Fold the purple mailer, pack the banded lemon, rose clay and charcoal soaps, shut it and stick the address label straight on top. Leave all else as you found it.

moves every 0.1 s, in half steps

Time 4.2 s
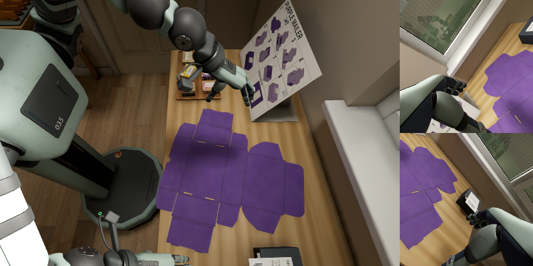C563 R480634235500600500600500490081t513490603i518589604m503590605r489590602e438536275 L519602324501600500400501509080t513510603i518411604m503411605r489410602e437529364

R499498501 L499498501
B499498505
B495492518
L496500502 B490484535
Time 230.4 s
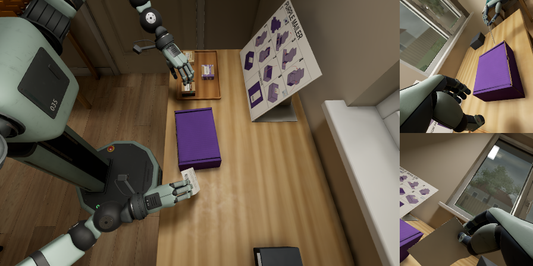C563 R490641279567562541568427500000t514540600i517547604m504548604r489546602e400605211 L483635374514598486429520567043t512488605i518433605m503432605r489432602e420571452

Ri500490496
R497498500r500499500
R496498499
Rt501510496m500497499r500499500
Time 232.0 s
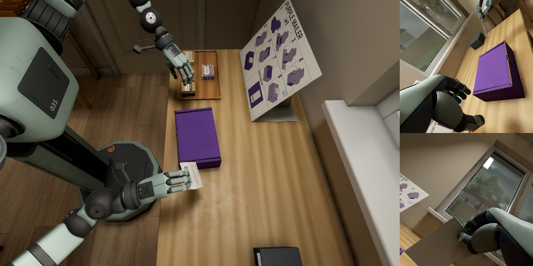C563 R490629281577557530559420500000t515540601i518547605m504548605r489543602e402606212 L483635374514598486429520567043t512488605i518433605m503432605r489432602e420571452

R499498501 B497508492
Rt501511495i499488495 B494522478
B490538462
B487549452
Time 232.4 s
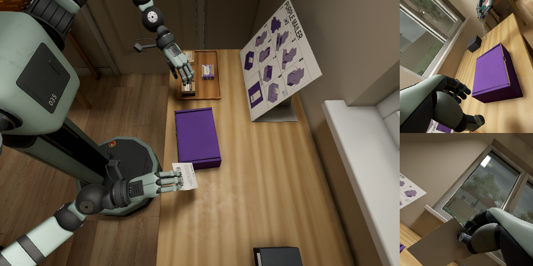C563 R483629281579557524559420495000t515540601i519547605m504548605r489543602e392606219 L483635375513598485434520573043t512488605i518433605m503432605r489432602e424572457

B485554447
B486553448
B488546454
B492533467
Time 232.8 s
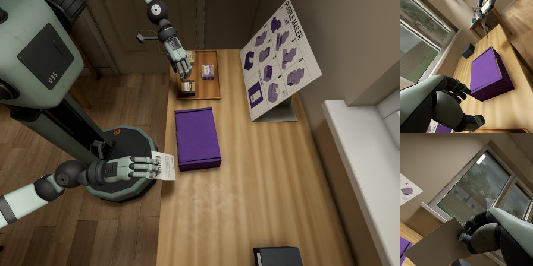C563 R468628289581557512558420488000t515540601i519547605m504548605r489543602e369606238 L482635381511598483445520581043t512488605i518433605m503432605r489432602e436571469

B496518482
hold
hold
hold
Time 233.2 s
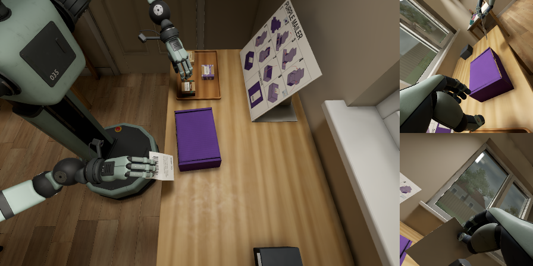C563 R467629288582557511558420486000t515540601i519547605m504548605r489543602e365606243 L483635380511598483447520582043t512488605i518433605m503432605r489432602e439571471

hold
Rt502512494r500499500
hold
hold
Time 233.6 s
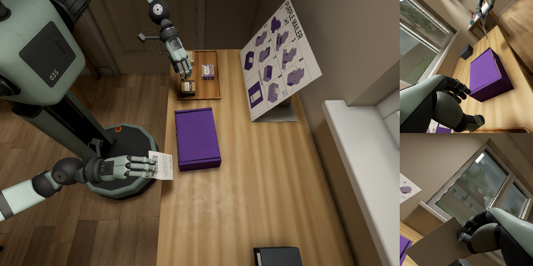C563 R467629289582557511558420486000t515540601i519547605m504548605r489543602e365606243 L483635381511598483447520582043t512488605i518433605m503432605r489432602e439571471

hold
hold
hold
R514500526496500496500 L514504485500498500500t500498500i500502500m500503500r500502500
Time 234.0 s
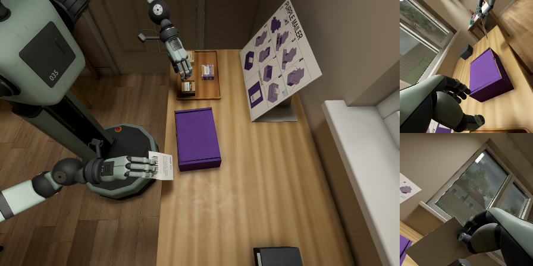C563 R467629289582556511558419486000t515540601i519547605m504548605r489543602e365606243 L483635380511598483447520582043t512488605i518433605m503432605r489432602e439571471

R530502553493500490500 L527510468501494501500t500496500m500502500r500506500
R540504562493500490500 L536514459503492503500t501483497i500510499m500505499r500506500
R540504560493500490500 L537514458501494501500t500498500i500503500m500503500r500502500
R534502563491498489500 L533512459503494500500t500499500i500504500m500505500r500503500
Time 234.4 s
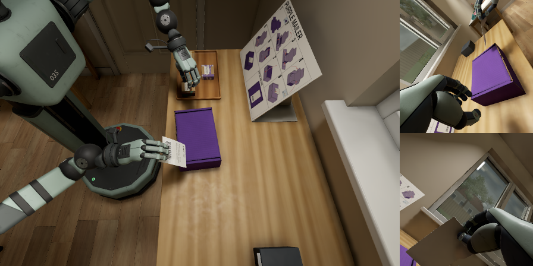C563 R476630301586551508552415492000t515540601i519547605m504548605r489543602e379618247 L491638372510598485443518580029t513480604i518439605m503437605r489437602e447569461

R533502564491498489500 L530512462503492500500t500500501i500504500m500506500r500505500
R534502563491500489500i498487495m500496499e559556548 L531512461501492501500
R537504563491500489500e557552551 L533512459501494501500t500495500i500506500m500506500r500506500
R536504561491500489500e554544551 L533512459501494501500t500496500m500505500r500505500
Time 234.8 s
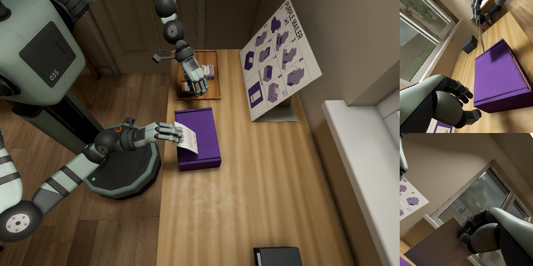C563 R484630315589545506545411498000t515540601i520546605m504548606r489543602e392630257 L498641363509599487439516577021t513478604i518445605m503444605r489443602e453568450

R537502563491498489500e553536552 L533512459503494500500t500496500i500504500m500505500r500505500
R536500561491498489500 L534512461503494500500t500496500i500505500m500505500r500505500
R533500558491498489500 L531512464501494501500t500496500i500505500m500505500r500505500
R520500538 L519506477500496500500t500496500i500505500m500505500r500505500
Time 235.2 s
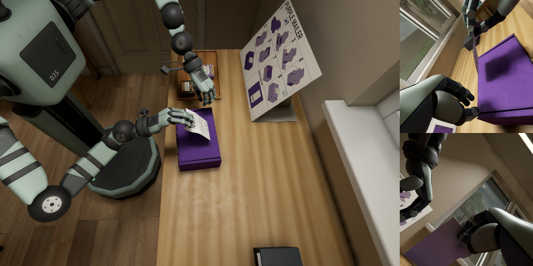C563 R492631327592538505538407504000t515540601i520546605m504548606r489543602e402636267 L505644355509599489435514575010t513473604i518450605m503450605r489450602e458569438

R506500514 Lt500496500i500505500m500505500r500505500
Lt500496500i500505500m500505500r500505500
Ri497487494 Lt500496500i500506500m500505500r500506500
R497498500 L497498500t500495500m500505500
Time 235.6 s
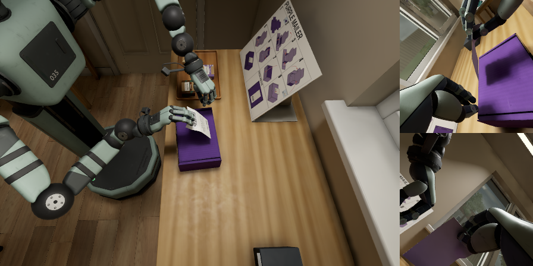C563 R493631327592538505538407504000t515540601i519546605m504548606r489543602e404637269 L505643355509599489435514575000t513468605i518456606m503456605r489456602e459569437

Lt499495500m500503500
L499500499t499495500
L499500499t501489496i499508497m500504498
Lt502482492i499512495m500505497
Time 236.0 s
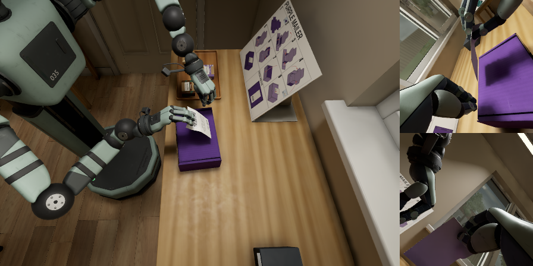C563 R493631327592538505538407504000t515540601i519546605m504548606r489543602e404637269 L505644354509599489435514575000t512463604i518458606m503459605r489458602e459569437

Lt501489495i499508497m500503498
Lt501494498i499505498m501501499
Lt501499500i498502499m501500500
Lt501498499i500503499
R509508503 Li500503499m500501500
R521522506
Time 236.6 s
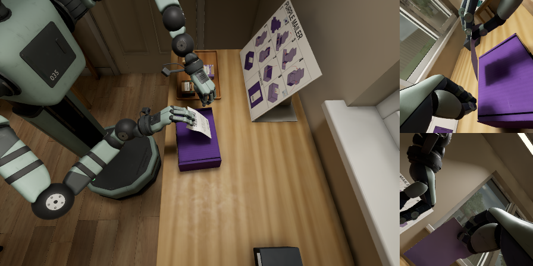C563 R493631327592538505538407504000t515540601i519546605m504548606r489543602e404637269 L505644354509599489435514575000t512464604i518457606m504458605r489458602e459569436

R520530508500498500500
R509530505 Lt500497499
R492528500500500497500
R480524498 L499498499
